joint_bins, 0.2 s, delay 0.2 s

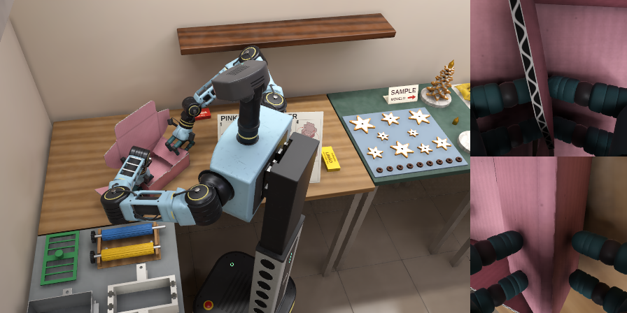R joints 100 56 -129 113 -82 35 -34, 434 -152 48, 11 43 -89, -14 -88 -44, 33, tips 19 -25 110, 19 24 109, -19 24 109, -19 -24 108. L joints 73 21 -100 86 -116 67 -26, 499 43 -3, 21 -3 -98, -15 -99 0, 0, tips 19 5 108, 19 -8 106, -19 -8 106, -19 6 106. Torso joints 749. Base. Camera -310 832 1351, 29 -61 -73, -89 -46 3

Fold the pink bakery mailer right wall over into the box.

124 103 131 124 103 165 163 75 128 128 128 128 128 128 128 128 128 128 128 128 129 128 129 128 129 129 127 0 128 128 128 128 128 128 128 128 128 128 128 128 127 128 128 128
